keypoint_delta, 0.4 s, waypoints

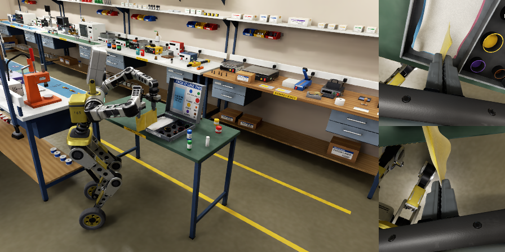R -336 848 1841, 1 100 0, 86 -1 -51, 2. L -242 849 2003, 0 100 0, 86 0 -51, 2. Base. Camera 1019, 2 44 90, 100 -5 0

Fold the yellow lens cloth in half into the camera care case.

R501500499503501498495501502 L500500500496500502504500497 B578503545
